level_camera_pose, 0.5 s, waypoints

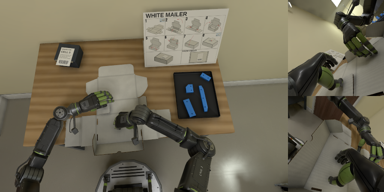R -84 912 177, 16 99 -1, -98 16 7, 58, tips 15 12 125, 21 88 126, 4 82 125, -12 83 122, -28 84 109. L -187 893 301, 66 67 34, -65 74 -18, 50, tips 16 -18 124, 21 -82 126, 4 -82 125, -13 -83 122, -27 -84 109. Base. Camera 938, 0 93 36, 100 0 0
R479728294516599499402516507058t500500500i500500500m500500500r500500500l500500500 L453723325566567534435574482050t500500500i500500500m500500500r500500500l500500500 B500500500

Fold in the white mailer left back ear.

R492719304492600503401492507056i500494500 L453725326566567534434573482064t497515500r500499500
